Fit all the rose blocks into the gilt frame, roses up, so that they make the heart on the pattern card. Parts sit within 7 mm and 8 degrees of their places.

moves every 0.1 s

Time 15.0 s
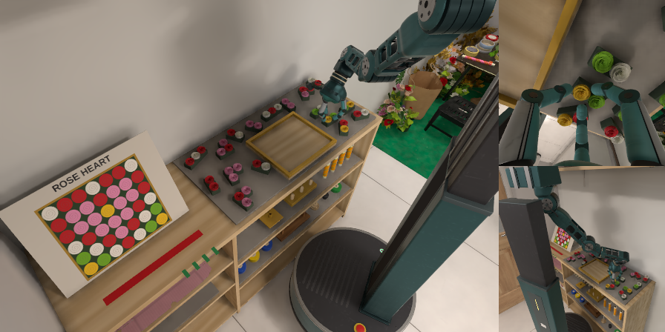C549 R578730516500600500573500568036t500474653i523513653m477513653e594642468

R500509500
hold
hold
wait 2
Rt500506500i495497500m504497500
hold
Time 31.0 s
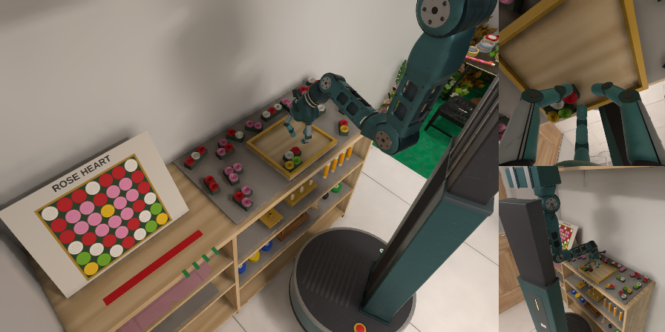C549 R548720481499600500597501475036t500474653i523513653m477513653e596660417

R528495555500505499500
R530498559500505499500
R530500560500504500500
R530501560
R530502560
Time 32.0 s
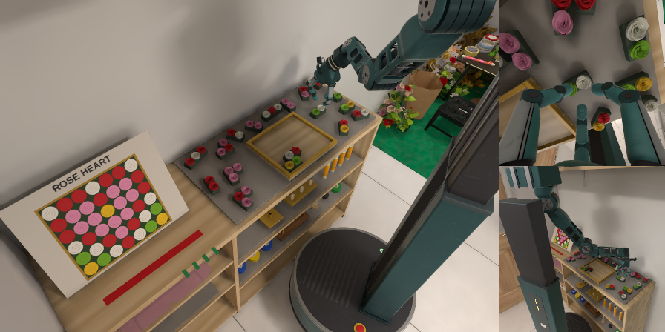C549 R574721533500600499596500471036t500474653i523513653m477513653e594646463

R502500504
hold
hold
hold
hold
R500510500
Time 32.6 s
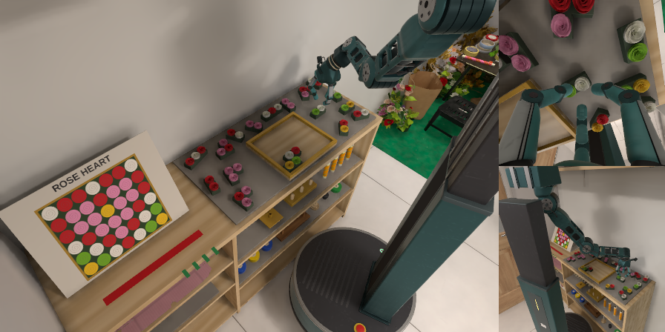C549 R574721533500600500596500471036t500474653i523513653m477513653e594645465

R500519500500499500500
R499522500
R499520501
R500515500
R501509500
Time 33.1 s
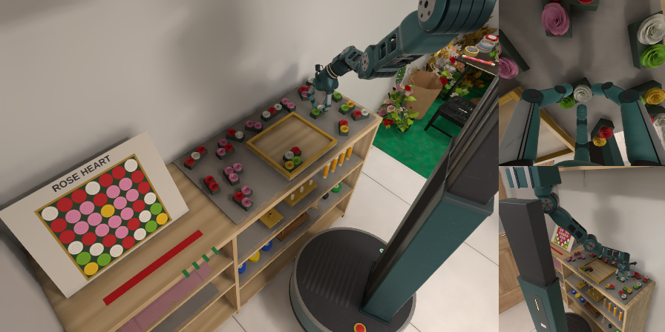C549 R574731533500600500596500472036t500474653i523513653m477513653e594640471

hold
hold
hold
hold
Rt500505500i495497500m505497500
hold
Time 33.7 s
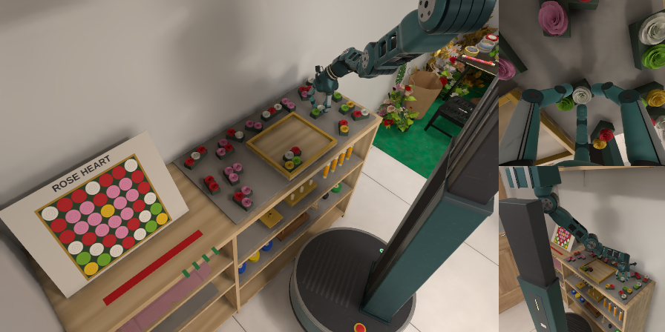C549 R574732533500600500596500472034t500475653i522513653m478513653e594639473

Rt500505500i495497500
Rt500501499i498499499m502499499
Rt500507497i491495495m509495495
Rt500513494i483490491m517490491
Rt500517492i479488488m521488488
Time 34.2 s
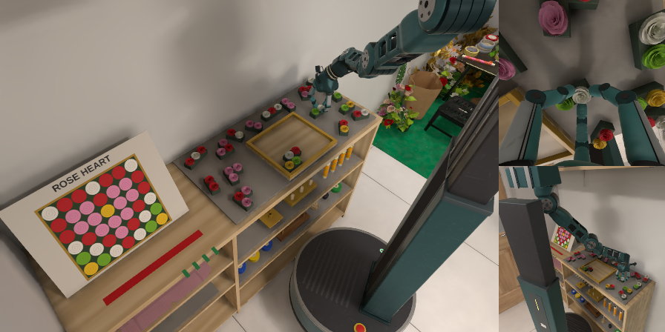C549 R574732533500600500596500472027t500479652i519511652m480511652e594639473

Rm521488488
R500501500
R499502500t500511495i487493493m516491492
R499500500
R499495500t500512495i485491492m518490491
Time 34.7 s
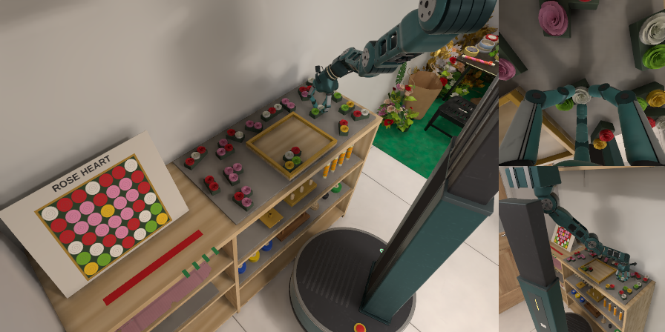C549 R574732533500600500596500472026t500479652i518510652m480511653e594638473

R500487500t500513494i484491492m519489490
R500477500
R499472497500499500500
R495472492500496500500t500514494i483491491m520488489
R489477484500492499500t500516493i481490490m521487488
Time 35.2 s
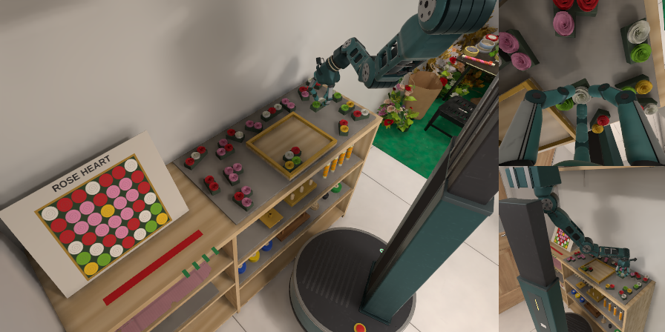C549 R573720532499600500597501474026t500479652i518510652m480511653e594645464

R481484475500486499500
R474489465500480500500m522487488
R469493458499476500500i481490490
R466496453499473500500
R465497452499471500500
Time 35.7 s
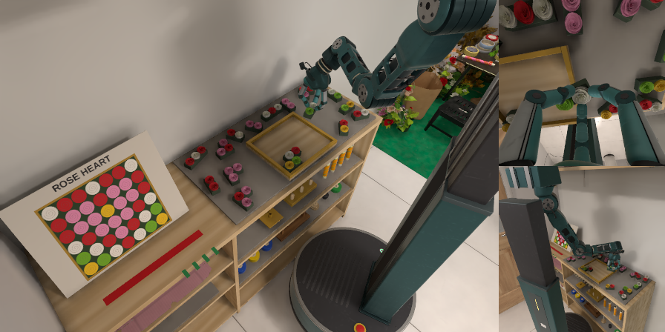C549 R559715513500600501599499511026t500479652i518510652m481511653e590653450

R464499452499470500500
R464500453499469501500
R464502452499468501500i481490490m522486487
R465503452499467500500
R465504452500467500500
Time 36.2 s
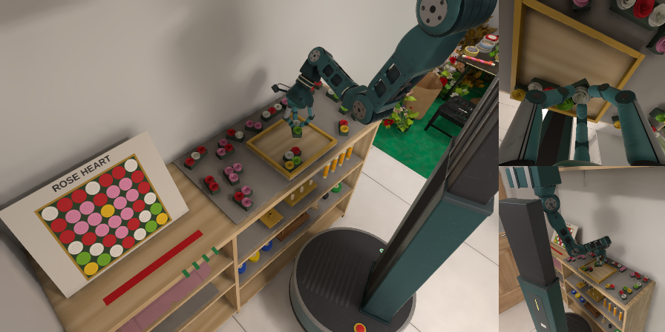C549 R543715490500600501582499558026t500479652i518510652m481511653e584656440

R465505453499467501500i481490490m522486487
R468505456499468501500i481490490m522486487
R472505462499472500500i481491491m522486487
R478504471499479500500i481491491m522486487
R485502482499486500500t500514494i483492492m520487488
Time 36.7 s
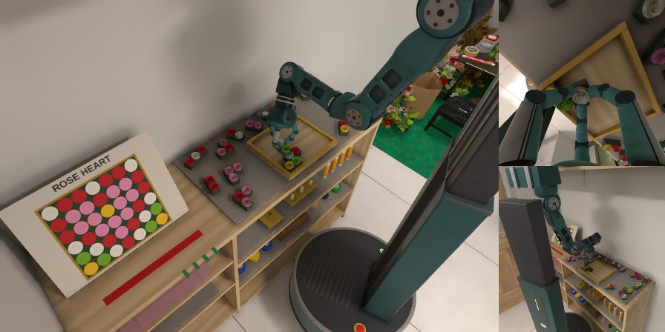C549 R526717467500600501536499593026t500479652i518510652m481511653e578656435

R493501490499493501500t500511496i487494494m516489491
R498501496500497501500i487494494m516489491
Ri487494494m516489491
Ri487494494m516489491
Ri487494494m516489491
Ri487494494m516489491
Ri487494494m516489491
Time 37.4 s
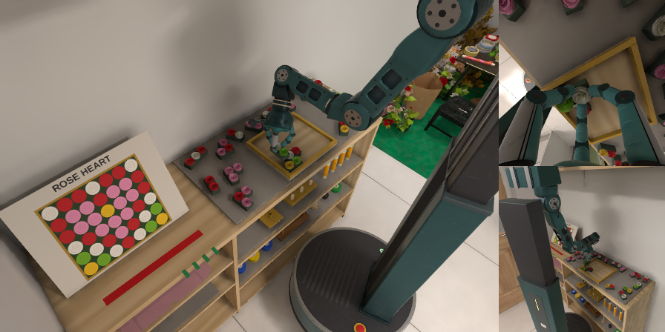C549 R524718464500600500529500596026t500479652i518510652m481511653e577655435

Ri487494494m516489491
Ri487494494m516489491
R499501500499499500500i487494494m516489491
R498504499499497500500t499511495i487494494m516488490
R498507499500496500500t499511495i487495494m516488490
R499510500t499511495i487495494m516488490
R500511501t499511495i487495494m516488490
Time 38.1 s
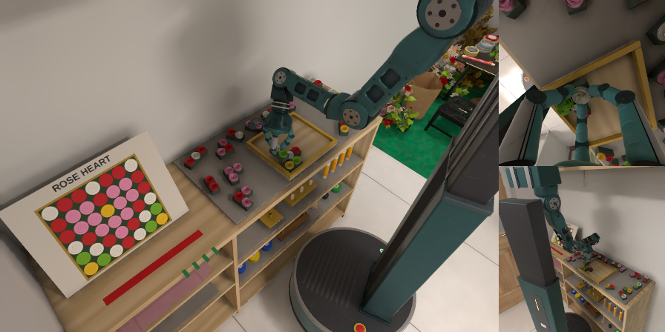C549 R523721464500600500525500597026t500479652i518510652m481511653e576655436

R502511502500499500500t499511495i487494494m516488490
R503510501i486494494m517488490
R502510500t499512495i486494494m517488490
R501510499t499512495i485494494m517487490
R500509498i485494493m518487489
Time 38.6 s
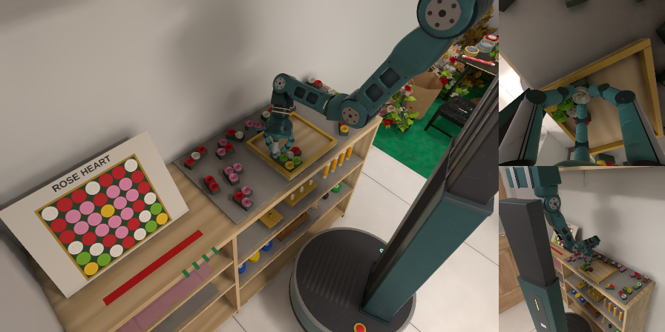C549 R524726464500600500525500597026t500479652i518510652m481511653e575655437

R500508498i484493493m518487489
R500505499t499513494i484493492m518486488
R500502500t499513494i484493492m519486488
Rt499513494i484493492m519486488
Rt499513494i484493492m519486488
Rt499513494i484493492m519486488
Rt499513494i484493492m519486488
Rt500507498i492496497m510493495
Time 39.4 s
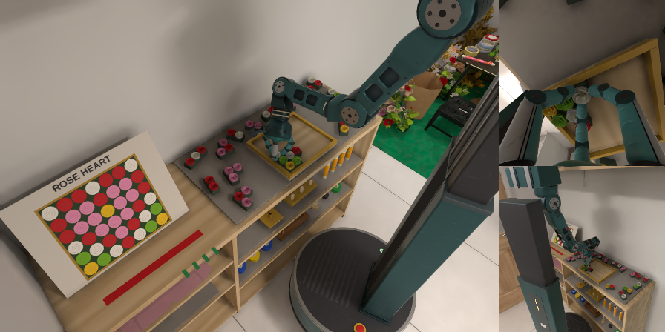C549 R524729464500600500525500597026t500479652i518510652m481511653e575655437

R500499500t500500501i499500500m501500500
Rt500499500i501500500m499501500
R500499500t500498500i501501500m498501500
Rt500498499i501501500m498501500
Rt500497500i502501500m498501500
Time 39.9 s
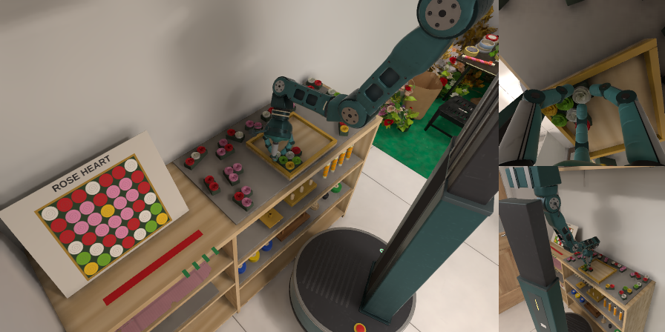C549 R524728464500600500525500597031t500476652i520512653m479512653e575655437

R500497500m498501500
R500490500t500499500
R499485496500498500500i502501500
R495483490500495500500
R489484479500490499500t500499500
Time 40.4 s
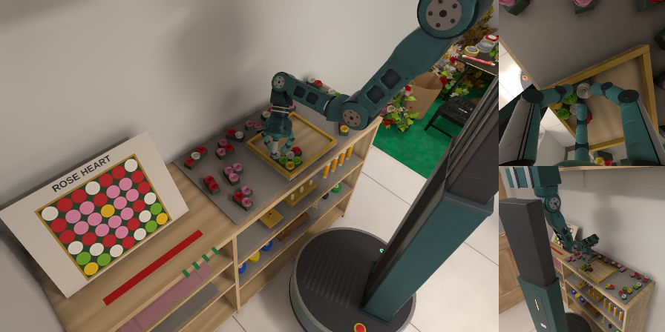C549 R523722461500600500520500598035t500475652i523513653m477513653e575655435

R481487466500483500500
R475492454500477500500
R471495446500473500500
R469499442499471500500
R469502441499471500500
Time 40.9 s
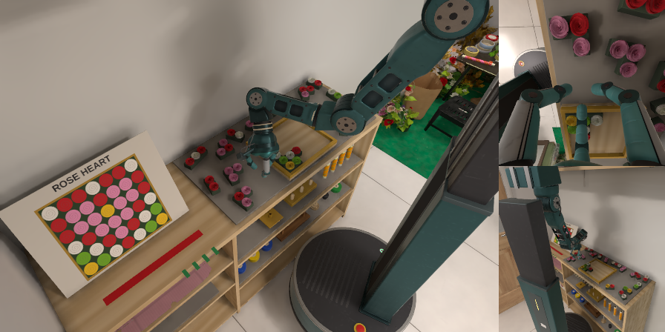C549 R509719435500600500475500597036t500474652i523513653m477513653e567654429

R471504444499474500500
R474505450499477500500
R479505461499482500500
R486503474499488500500
R493501486500494501500
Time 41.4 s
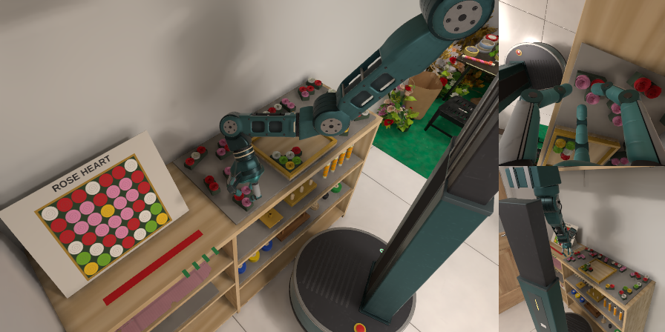C549 R498721414501600500445500583036t500474652i523513653m477513653e552647422

R498500495
hold
R500500501
hold
hold
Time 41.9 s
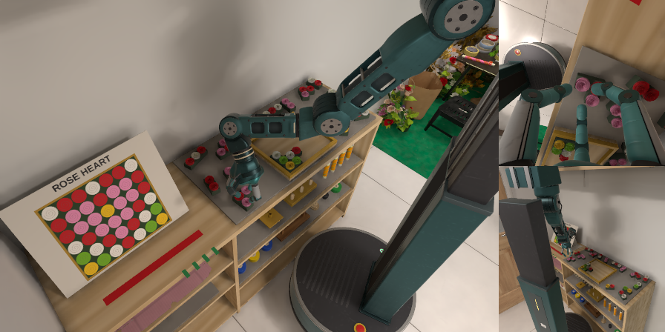C549 R498721413500600500444500583036t500474652i523513653m477513653e552647421

R499509501500501500500
R499518502500503500500
R499521502
R500519501
R500514500
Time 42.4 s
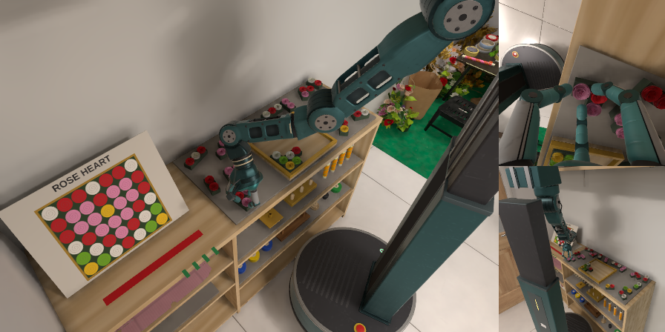C549 R498730414500600500447500585036t500474652i523513653m477513653e548645422

R500509500
R500504500
hold
hold
Rt500505500i495497500m505497500
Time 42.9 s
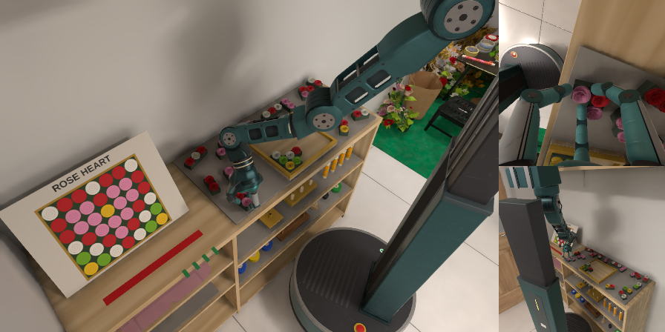C549 R497731414499600500446499584036t500474652i523513653m477513653e547644422

R500501500i495497500
Rt500505500m505497500
Rt500500499i495497500
Rt500500499i495497499m501499499
Rt500506498i495497498m507496497
Rt500513496i488493494m515491493
Rt500518493i482489489m522487488
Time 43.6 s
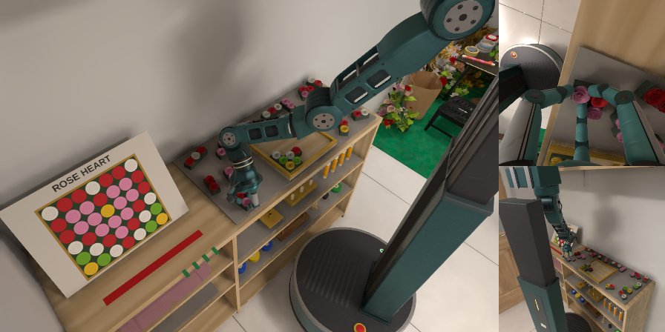C549 R497732414499600500447499584026t500478653i517510652m481511653e547644422

Rt500518492i480489488m522487487
R500502500
R500500500
R500495500
R500487500
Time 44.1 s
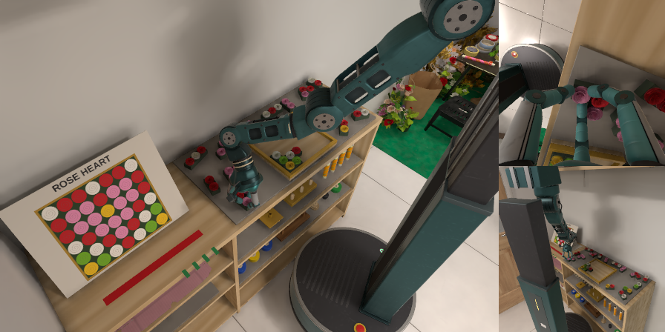C549 R497730414500600500446500584025t500478652i517510652m482511653e547644422

R499477500
R499472503
R497472509
R493479521500500501500
R487486534500500502500
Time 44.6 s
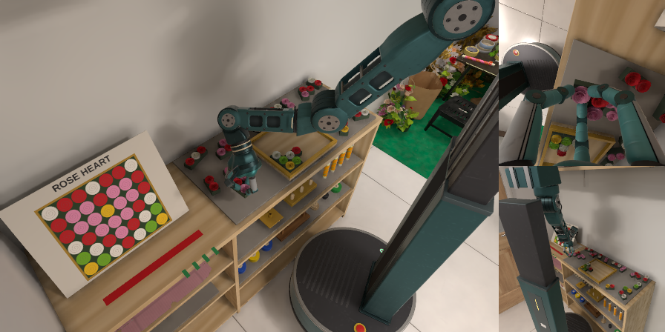C549 R495718420498600500447499584025t500478652i517510652m482511653e551646423

R483492547500499503500
R480496555501498503500
R482497557503492504500
R487496554504483506500i482489489m521487488
R494495545505474506500i482489489m521487488
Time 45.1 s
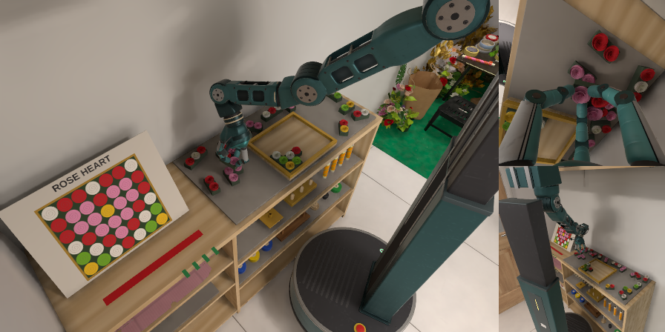C549 R487716448490599502433492574025t500478652i517510652m482511653e539635436

R499495533507467504500i482489489m521487488
R501497523508462501500i482489489m521486488
R502499516507460499500i482489489m521486488
R503500514507459498500i482489489m520486488
R508501513506460497500i482489489m520486487
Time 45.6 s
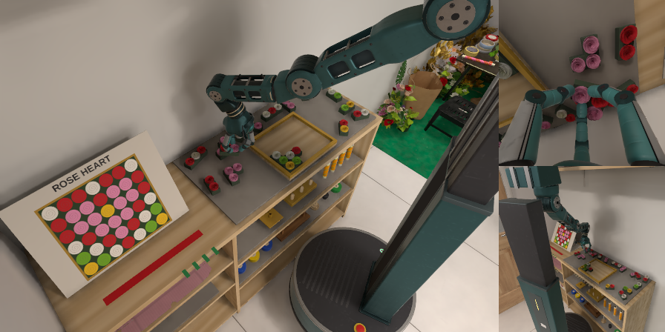C549 R487715458486599505403485520025t500478652i517510652m482511653e536631438

R517502514505461495500i482489489m520486487
R529503516504463493500i482489489m520486488
R543505517502470493500i482489489m520486488
R554505518500479494500i482489489m520486488
R560504517500487495500i482489489m520486488
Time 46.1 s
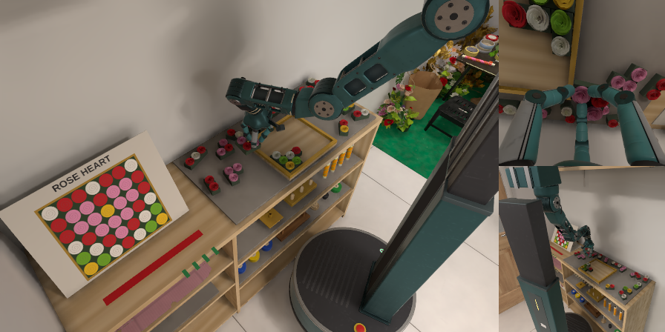C549 R508716468495600502408496460025t500478652i517510652m482511653e552645434

R562503516499492496500i482489489m520486488
R558503514499494496500i482489489m520486488
R552503513499496497500i482489489m520486488
R539502510499498498500i482489489m520486488
R526502506i482488489m520486488
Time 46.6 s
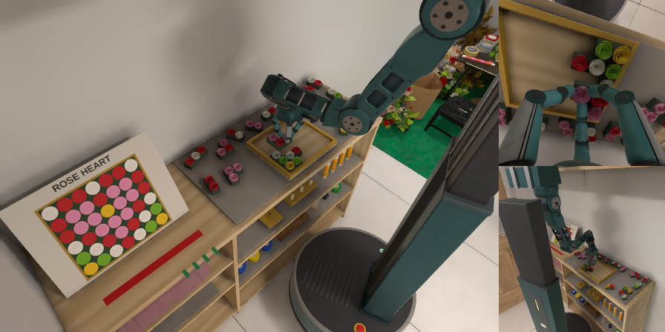C549 R534718475499600500412499453025t500478652i517510652m482511653e573655431

R513501503500500499500i482488489m520486488
R505500501i482488489m520486488
Ri482488490m520486488
R500500500i482488490m520485488
Ri482488489m520485488
Ri482488489m520485488
Ri482488489m520485488
Ri482488489m520485488
Ri482488489m520485488
R500500500500501500500i482488489m520485488
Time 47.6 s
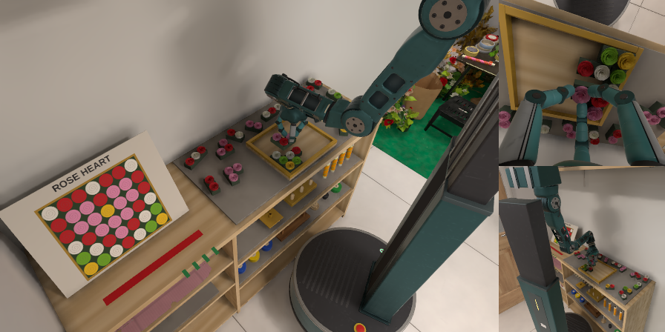C549 R537718475500600500412500453025t500478652i517510652m482511653e576656430

R500501501500502500500i482488489m519485488
R501503502500503500500i482488489m519485488
R501505502500504500500i482488489m519485488
R500508501i482488489m519485488
R500511500i482488489m519485488
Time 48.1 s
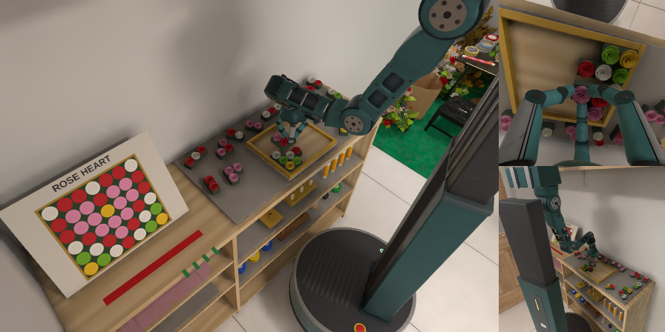C549 R537720476500600500409500458025t500478652i517510652m482511653e575656431

R500514499i482488489m519485488
R500514499i482488490m519485488
R500513498i482488490m519485488
R500511497i482488489m519485488
R500509498i482488489m519484488
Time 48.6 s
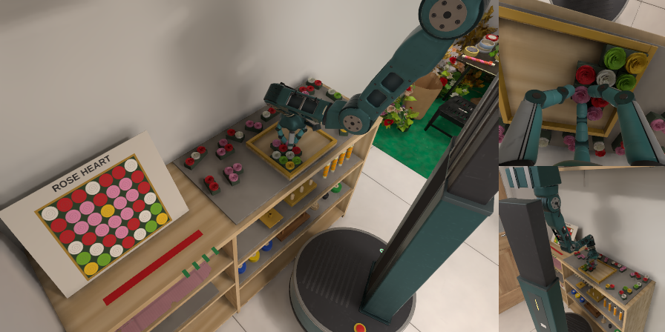C549 R537727475500600500409500458025t500478652i517510652m482511653e574656431

R500506499i482488489m519484488
R500504499i482488489m519484488
Ri482488490m519484488
Ri483488490m519484488
Ri483488490m519484488
Ri483488490m519484488
R500500500t500509497i491494496m510492495
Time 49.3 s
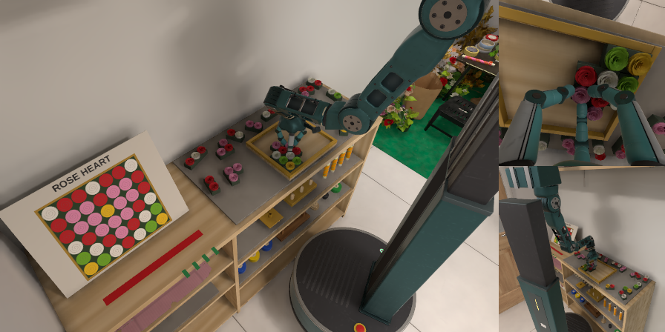C549 R537729475500600500409500458025t500478652i517510652m482511653e574655431

R500499500t500499500i499500500m501500500
Ri501500500m499500500
Rt500499500i501501500m499501500
Rt500499499i502501499m499501499
Rt500498500i503502500m498501500
R500496500t500497500
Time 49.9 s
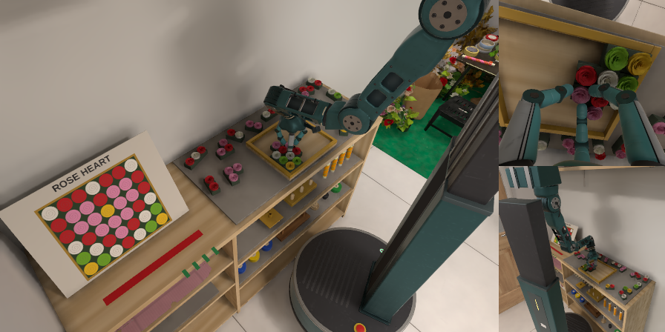C549 R537728475500600500409500458031t500475652i519511652m479512653e574656431

R500490500t500498500i504502500m498501500
R498485499500498500500t500499500i503502500
R493483496500494500500i502501500
R484484491500487500500t500501500
R473488486500479500500
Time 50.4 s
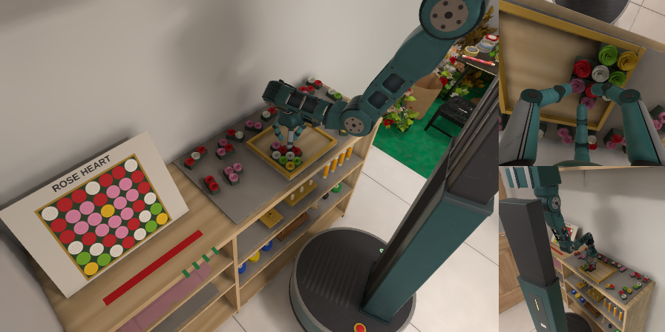C549 R534721473500600500414500449036t500473653i522513652m477513653e574656430

R462492481500470500500
R454495477500464500500
R449498475500461500500
R447499474500461500500
R446501473500461500500
